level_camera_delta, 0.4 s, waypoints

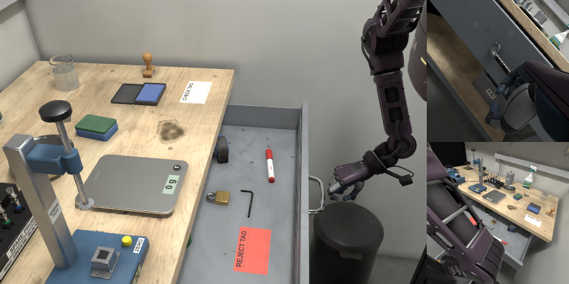R 288 762 740, -25 97 -4, -95 -26 -16, 6, tips 15 26 90, 15 53 92, 5 36 62, -9 34 55, -18 33 50. Camera 786, -3 60 80, 100 4 0

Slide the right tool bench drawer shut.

R447500508500507506500t500500500i500500500m500500499r500500499l500500500
